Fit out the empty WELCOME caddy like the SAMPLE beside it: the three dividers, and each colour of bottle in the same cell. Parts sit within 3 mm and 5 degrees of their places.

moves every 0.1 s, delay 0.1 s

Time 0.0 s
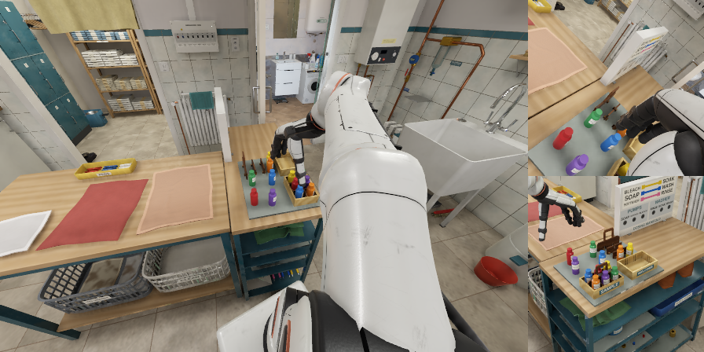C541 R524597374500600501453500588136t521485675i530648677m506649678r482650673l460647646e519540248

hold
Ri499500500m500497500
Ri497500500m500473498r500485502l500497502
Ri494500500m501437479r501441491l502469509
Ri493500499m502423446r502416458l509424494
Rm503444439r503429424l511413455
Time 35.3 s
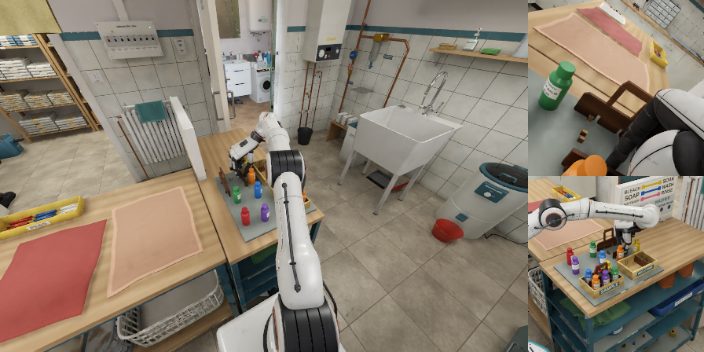C541 R475656434492600496408491461000t521549677i523578679m509562605r486557594l469555584e519583352

Rt500505500
Rt500501500i500496499
Rt500505498i501490497m500500499r500500498l501500499
Rt501511496i502485495m500499495r500500496l501501496
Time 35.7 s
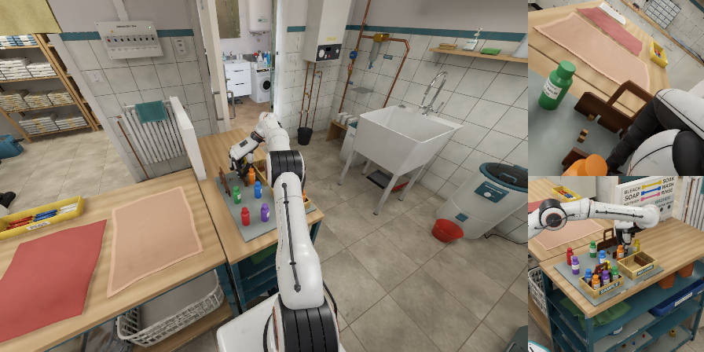C541 R475656434492600496408491461000t521551677i523575679m509562605r486557594l469555584e519583352

Rt502516495i503484494r500500496
Rm500500495r500500496l501501496
R501497499t502517495i503484494m500500495r500500496l501501497
R501488499r500500496l501501497
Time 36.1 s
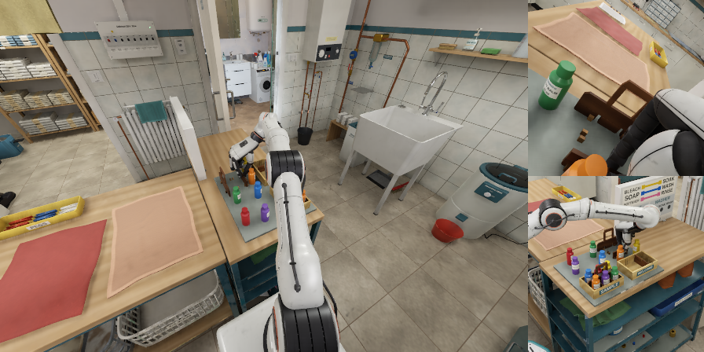C541 R475656434492600496408491461000t521551677i524573678m509561599r486557589l470557580e519583352

R501476499500501500500m500500496r500501496l500501497
R503460500500503500500m500500496r500501496l500501497
R506449501501508500500
R515452502501517500500m500501496r499501496l500501497
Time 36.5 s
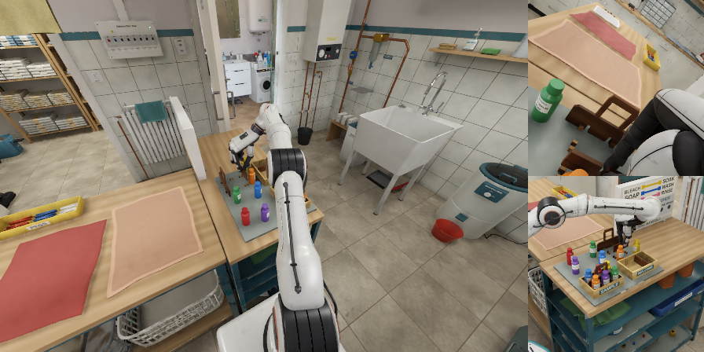C541 R476643434492600497407491464000t521552677i524573678m509561594r486558584l470558576e520580351

R523459503501526500500
R528473504502532500500
R529485504503535500500m500502498r500502498l500501498
R530496504503537500500
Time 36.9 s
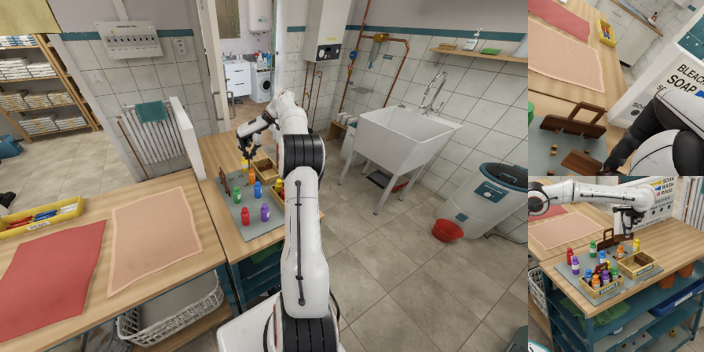C541 R488627437492600503401492511000t521552677i524573678m509563590r486559581l469559573e526559334

R532502504503538499500
R532508504503539498500
R531512504503538498500
R530516504504537497500
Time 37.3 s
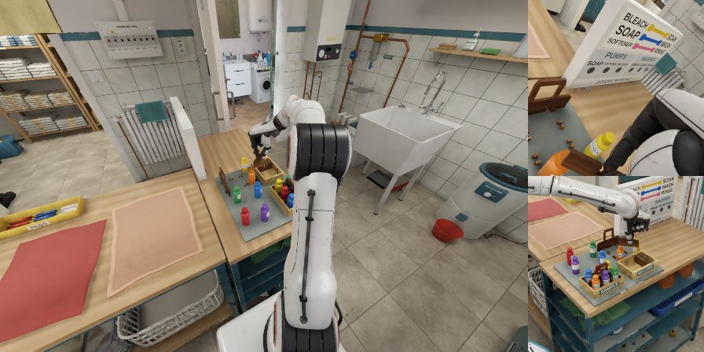C541 R500629439495600508419492557000t521552677i524573678m509564589r486560580l469560572e528549321

R529520504503535497500
R522521503503529497500
R516521502502521497500
R508515501501511497500
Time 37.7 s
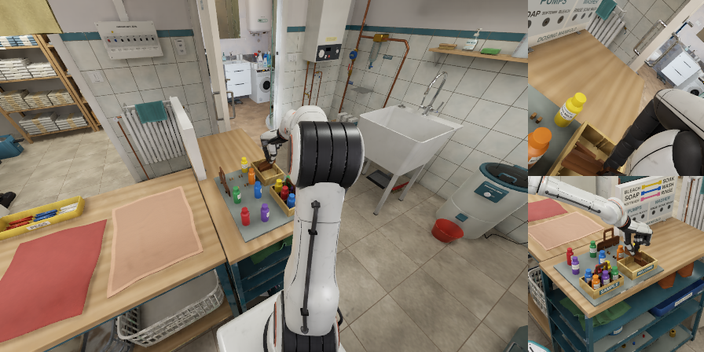C541 R511638442502599511454491588000t521552677i524573678m509564589r486560580l469560572e527543311

R503508500501504498500
R501503499
hold
hold
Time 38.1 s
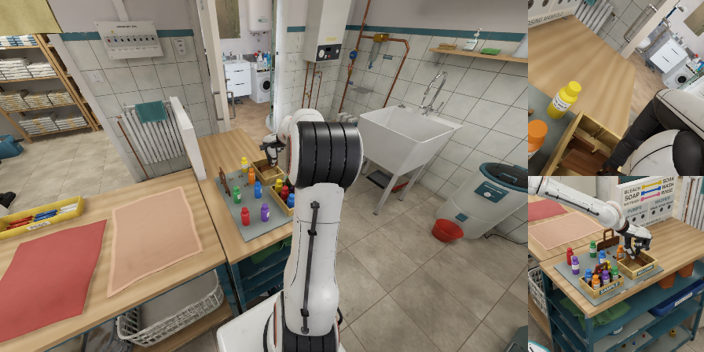C541 R513641442504599511460491591000t521552677i524573678m509564589r486560580l469560572e527543310

hold
R499501499500502500500
R499503499499503500500
R500506499
R500507499
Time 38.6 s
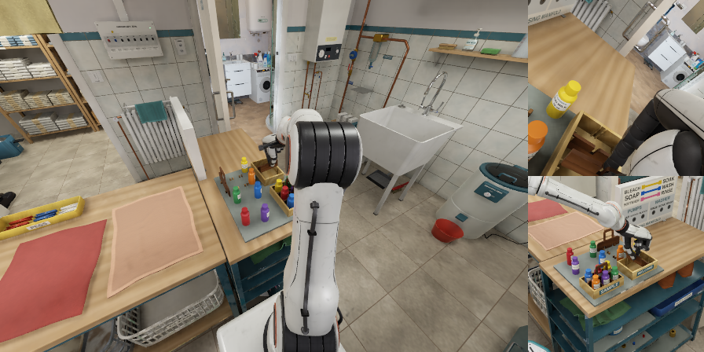C541 R513642442504599511462492592000t521552677i524573678m509564589r486560580l469560572e526543311

R500505498
R499504498
R501508500498500503500
R504513501497501507500
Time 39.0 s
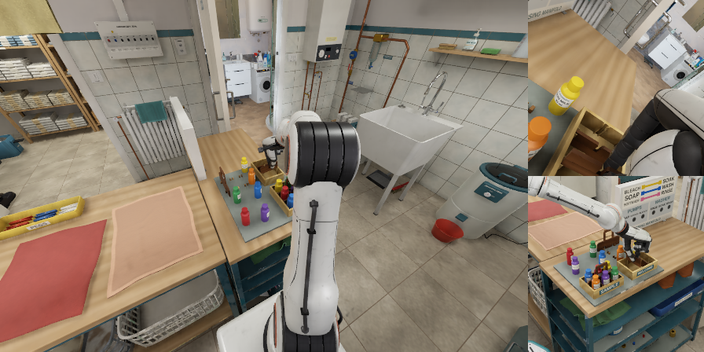C541 R513645442504599510462492592000t521552677i524573678m509564589r486560580l469560572e526544312

R504517501497501506500
R503516500499500503500
R501513499
R501509499
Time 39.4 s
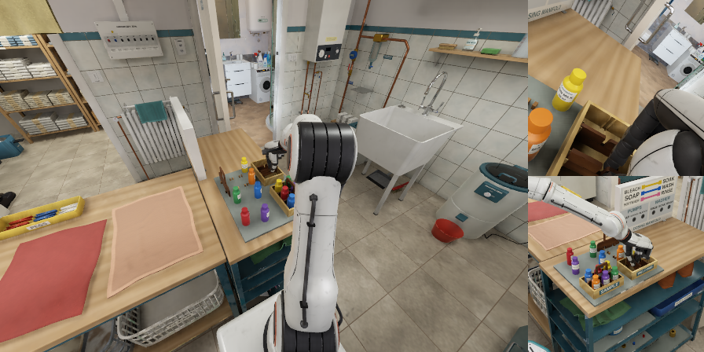C541 R514652443497600506463493593000t522552677i524573678m509564589r486560580l469560572e528546316

R500504499
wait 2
R500501499t502512496i501488496r500501499
Rt501504499i501496499r500501500
R501500499t500499500i500501500r500499500
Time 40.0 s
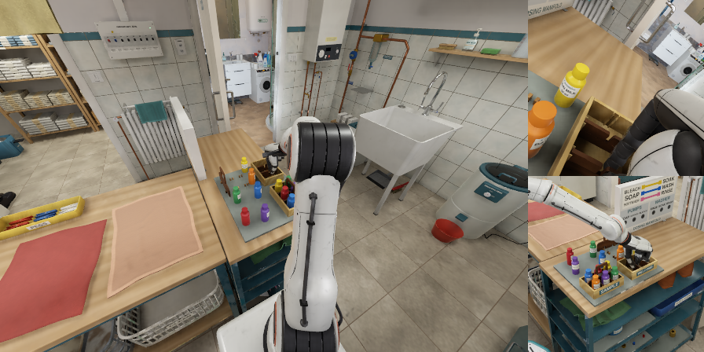C541 R513654443497600507463493593000t521551677i524573678m509564589r486560579l469560572e528547317

R501497499t500499500r500499500
R500488499t500499500i500503500
R499478498500501500500t500499500i499508502
R492473496500506500500t500496499i498513501m500499502r500500502l500499502
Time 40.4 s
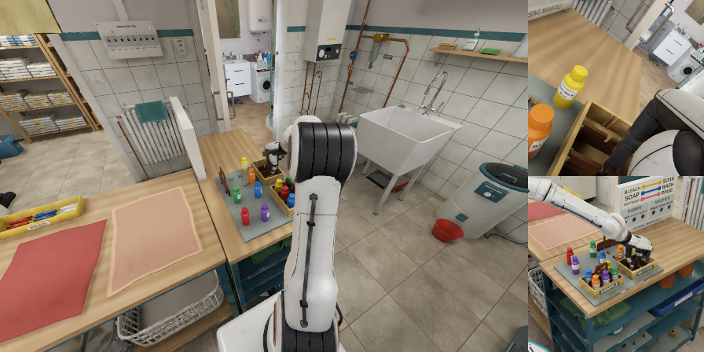C541 R514651443497600507463493593000t521548677i524572678m509564589r486560580l469560572e528546316

R485477493500511500500t500490499i497521498m500499508r500499505
R481479492500513499500t500485499i498514497m500497511l501497507
R482481492500514499500t500488500i499515499m500499506r500498509l502496506
R482485492500514499500t500495500i499508501m500500503l501498507
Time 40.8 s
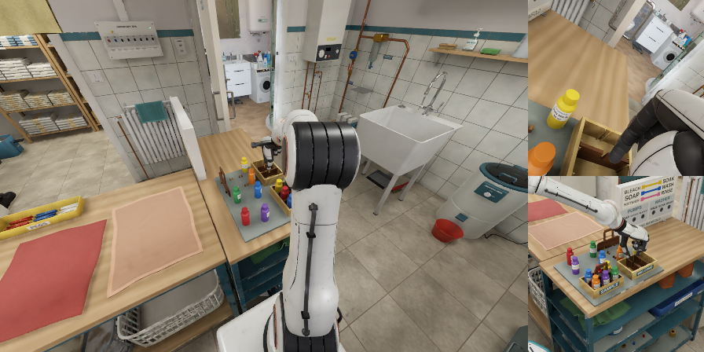C541 R507641440498600507482493598021t521535676i522593677m509561599r486558586l469556578e524542307

R481489491500513500500t500500501m500500503r499499506l501499505
R481491492500513500500t500502500m500500503l500501504
R482490492500514499500t500502500m499500503r500500503l500500503
R480491491499515499500i500499500m499500503
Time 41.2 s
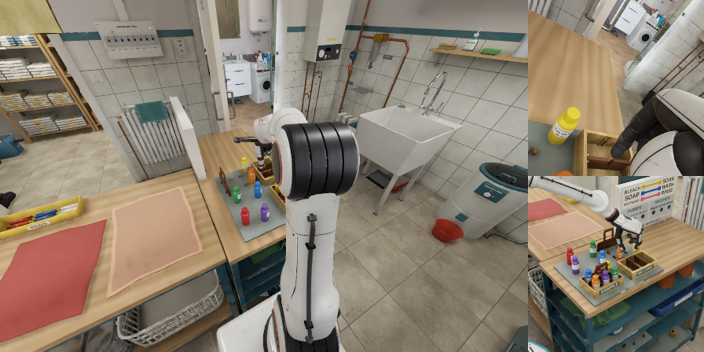C541 R499637437499600508500492600023t521535676i521598678m509562601r486557592l470556583e522541304

R476491490500517499500m500500503
R474491490500519499500m500500503
R472490489500521499500
R465490486500527499500
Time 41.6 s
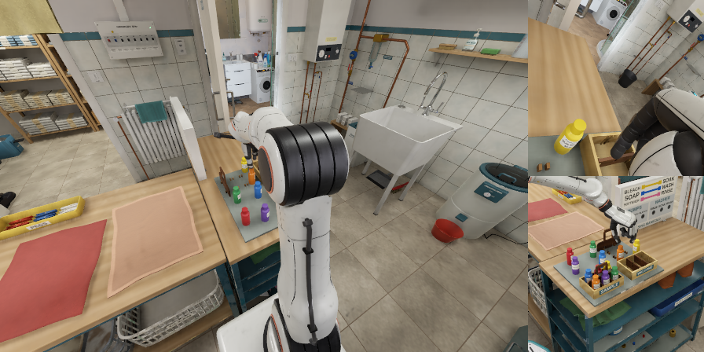C541 R489633433502600508527492596022t521536676i522598678m509561605r486557593l469556584e517540302

R460490484500530499500
R457491483499532499500
R459493484499531499500
R458496484499530499500
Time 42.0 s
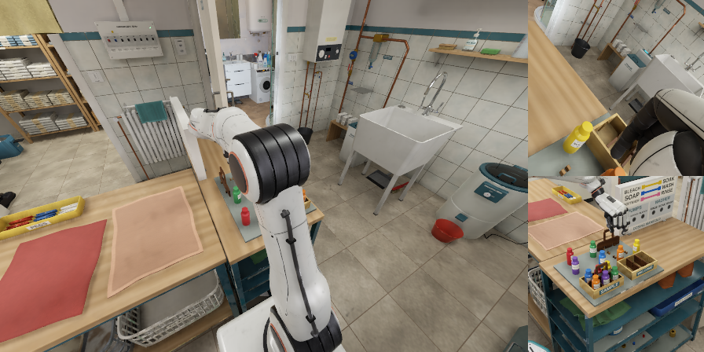C541 R472628426505600508566491574022t521536676i522598678m509561605r486557593l469556584e507544307

R461498484498528499500
R468501486498523499500
R478504489498517500500
R488504493498509501500
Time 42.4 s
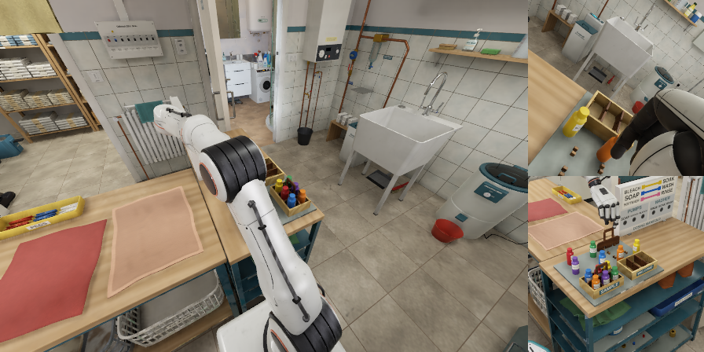C541 R457627420509599506589490544022t521536676i522598678m509561605r486557593l469556584e491555317

hold
R501501498498500500500
R501500499
hold
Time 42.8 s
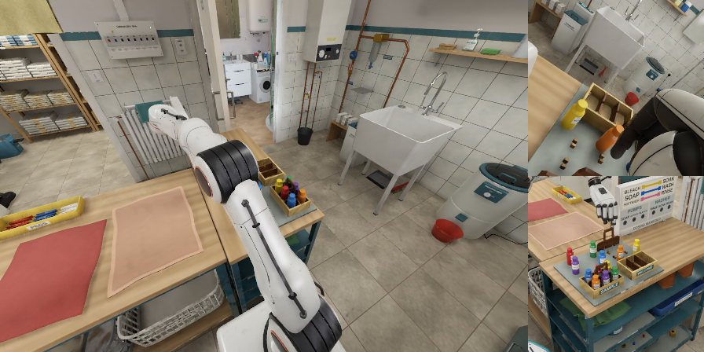C541 R455628419509600504591491539022t521536676i522598678m509561605r486557593l469556584e488559320

Ri500498500
R502501500t500504500i500495500
R502504501
R501507501500500501500i500495500
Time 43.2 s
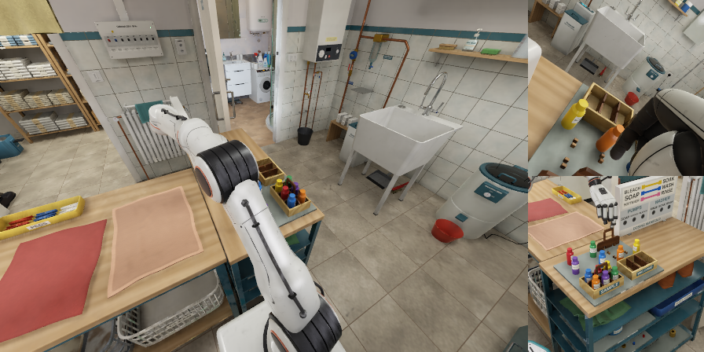C541 R455629419509600503591491539019t521538676i522595678m509561605r486557593l469556584e488559320

R501510500t500503500i500495500
R502511499t500503500i500495500
R502510499t500503500i500494500
R501507499t500503500i500494500
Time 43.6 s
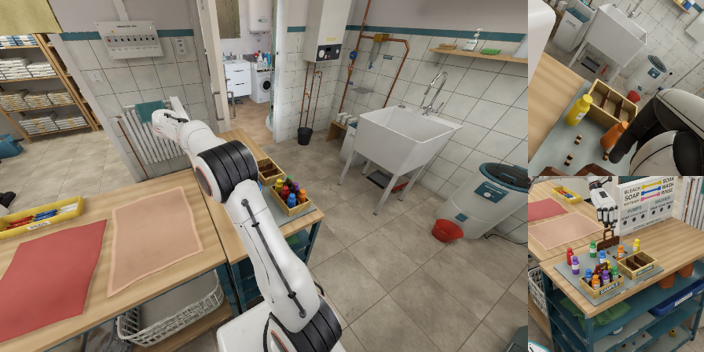C541 R455633420508600503591491539013t522541676i522589678m509561605r486557593l469556584e487559321

R501505499t500503500i501494500
R501503500t500504500i501494500
R501501500t500504500i501494500
R501500499t499504500i500494500
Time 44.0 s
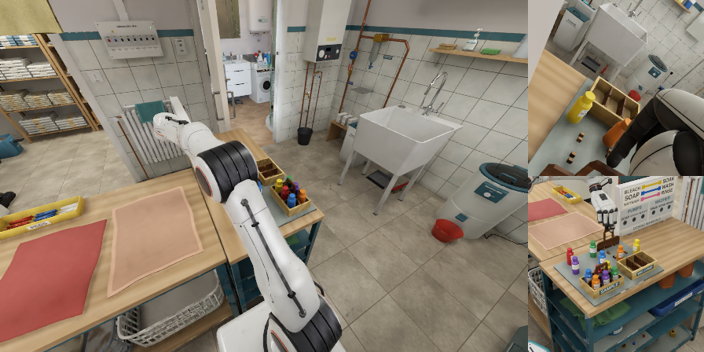C541 R455636420508600503591491539005t522545676i523582679m509561605r486557593l469556584e487560321

Rt499504500i500494500
Rt500504500i501494499
Rt500504500
Rt500504500i500498500
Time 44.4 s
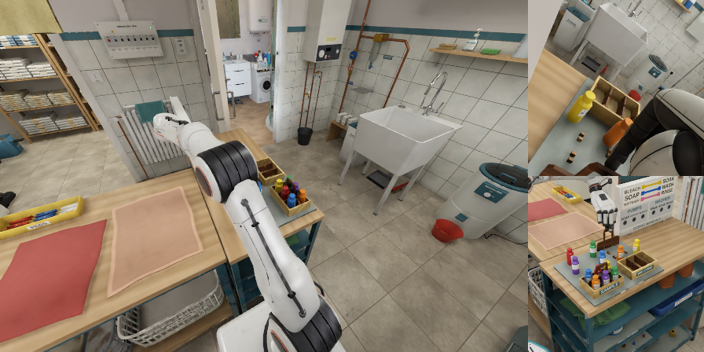C541 R455636420508600503591491539000t521550676i524575678m509561605r486557593l469556584e487560321

Rt500504499i500496499
Rt501508497i501489496m500500496r500501496l501500497
Rt502513495i503484493m500499495r500500496l501501496
Ri503486494r500500496
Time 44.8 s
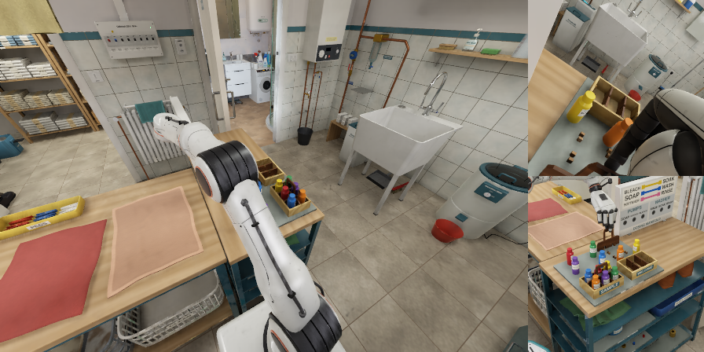C541 R455636420508600503591491539000t521551676i524573678m509561602r486558590l470556582e487560321

R501498500t501514496i502486495m500500495r499500496l501501496
R501490500i502486495m500500495r499500496
R502480500r500501496l501501497
R506464502m500500496r500501496l500501497
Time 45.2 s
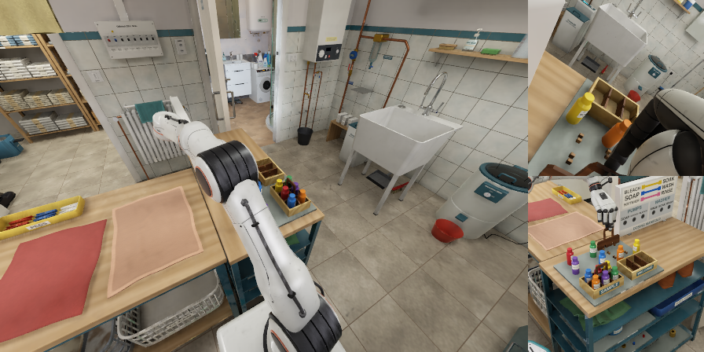C541 R455633420508600503591491539000t521552676i524573678m509561597r486557586l470557578e487560321

R513453506m500500496r500501496l500501497
R526452513499500500500
R539460520498500499500t502514496m500501497r500501497l500501497
R549474526
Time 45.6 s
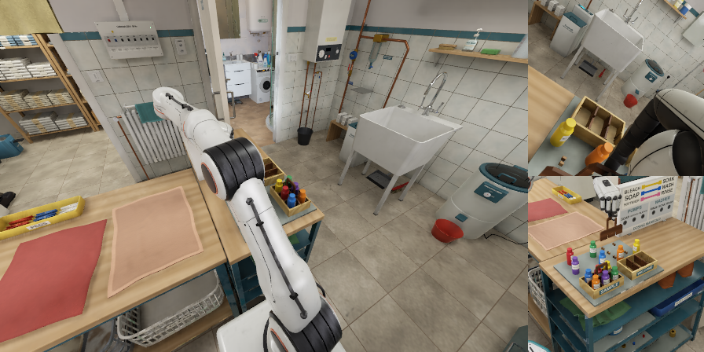C541 R463615424508600503591492540000t521552676i524573678m509561593r486558582l469558575e490558321

R554487529499500499500m500502498r499502498l500501498
R555499529499500499500
R554507528499500499500m500502498r499502499
R552513526499500499500
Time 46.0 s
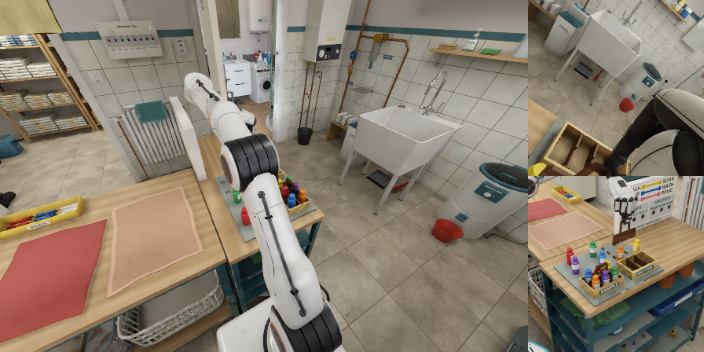C541 R486611436509600499591492540000t521552676i524573678m509563590r486560580l469559573e498558326

R550518525
R538521519500500499500
R526521513
R511513506501500499500
